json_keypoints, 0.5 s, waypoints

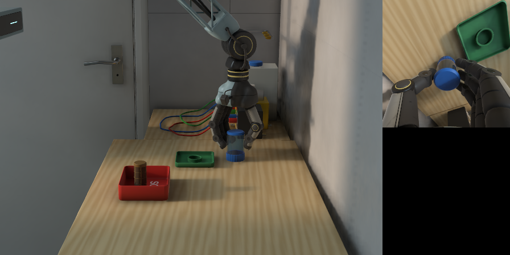R 877 6 58, 0 0 -100, -92 40 0, 45, tips 0 -34 177, 30 29 178, 0 34 179, -30 30 178. Base. Camera 953 -1756 585, -11 96 -27, 99 12 0
{"arm": {"points": [876.9, 5.6, 177.7, 906.9, -7.0, 57.7, 847.0, 18.9, 57.7], "thumb": [0.0, -34.4, 176.8], "index": [30.3, 28.8, 178.4], "middle": [0.0, 34.1, 178.8], "ring": [-30.3, 29.7, 178.1]}, "base": [0.0, 0.0, 0.000]}

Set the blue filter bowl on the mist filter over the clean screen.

{"arm": {"points": [877.0, 5.6, 188.3, 900.1, -4.0, 68.3, 854.0, 16.0, 68.4], "thumb": [0.0, -25.5, 173.6], "index": [30.3, 27.5, 176.7], "middle": [0.0, 27.3, 176.3], "ring": [-30.3, 28.4, 176.9]}}
